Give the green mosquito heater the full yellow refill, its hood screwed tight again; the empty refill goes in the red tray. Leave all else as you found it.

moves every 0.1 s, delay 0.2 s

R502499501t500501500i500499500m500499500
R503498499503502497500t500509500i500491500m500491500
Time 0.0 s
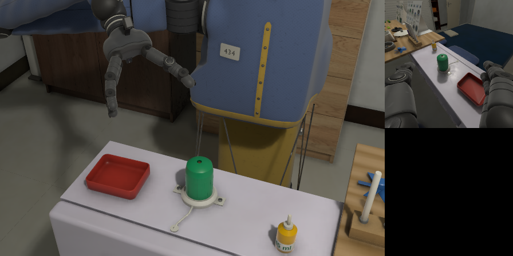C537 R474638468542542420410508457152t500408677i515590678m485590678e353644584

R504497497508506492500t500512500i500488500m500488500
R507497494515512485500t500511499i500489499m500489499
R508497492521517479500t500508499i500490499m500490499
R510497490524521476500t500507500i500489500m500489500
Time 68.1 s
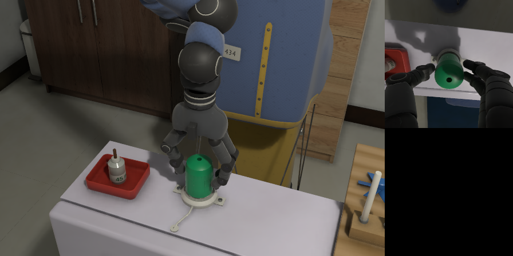C537 R502667436500600500597500474063t500456677i515542678m485542678e433552520

R501499500500450500500e513487507
R501499500500450500500
R502498501499451500500e514487507
R502499501499450500500
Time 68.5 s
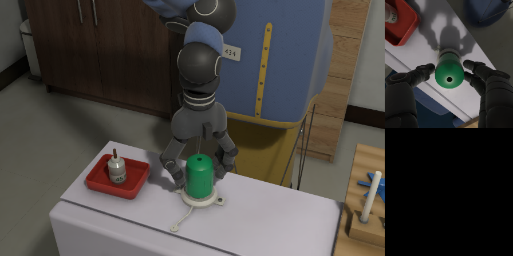C537 R501667436500600500589500546063t500456677i515542678m485542678e438547523

R502499500500449500500e516488507
R502499500500449500500
R502498500500448500500e518487507
R501498501500448500500
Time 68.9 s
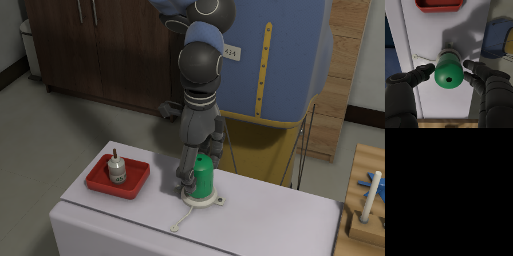C537 R502667436500600500533500595063t500456677i515542678m485542678e445541527

R502498501500449499500e519488507
R502499501500448499500
R501498501500448500500
R501498501500448500500
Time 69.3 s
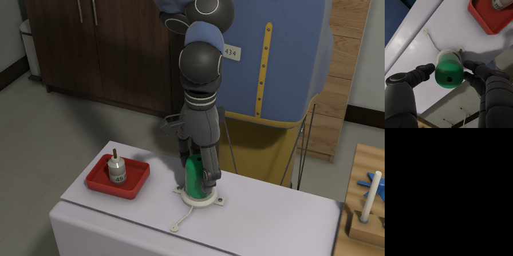C537 R502667436500600500456500590063t500456677i515542678m485542678e454535531

R502499501500448500500e522490506
R502499501500448499500
R502499502500448499500e523491506
R500499502500450500500
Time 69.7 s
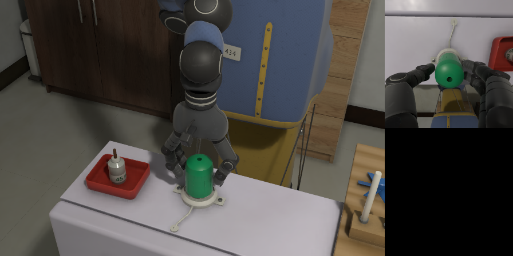C537 R502667436500600500406500533063t500456677i515542678m485542678e463530534

R501498501499459500500e506499501
R501498500499471500500e488505496
R499500500500485500500
R501499500500495500500
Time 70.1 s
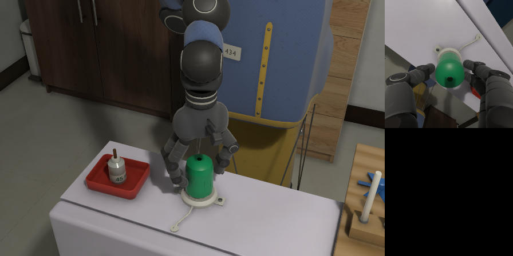C537 R503667437500600500407500462063t500456677i515542678m485542678e471526537

hold
hold
R501499501
hold
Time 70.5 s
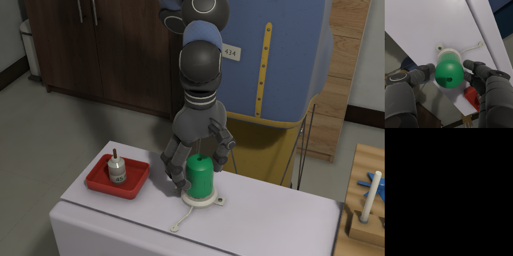C537 R502667436500600500414500450063t500456677i515542678m485542678e469527537

Rt500505500i500495500m500495500
hold
Rt500505500m500495500
Rt500505500i500495500m500495500
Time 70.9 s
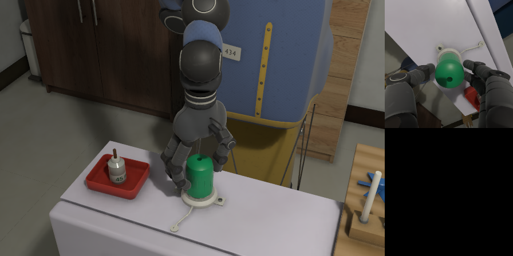C537 R502667437500600500413500450062t500457677i515541678m485542678e469527536

Rt500501500i500500501m500495500
Ri500499500m500499500
Rt500509498i500493499m500494499
Rt500518495i500486497m500488497
Rt500524493i500482496m500483496
hold
R501498501500506500500t500523493i500482495m500482495e487506494
R501499501500516500500e470514489
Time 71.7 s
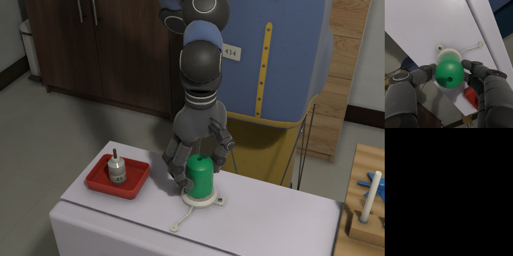C537 R502667437500600500413500450050t500463676i515536678m485536678e469527536

R501499500500529500500e465518486
R501499500500542500500
R502499500500550500500
R502499500500552500500
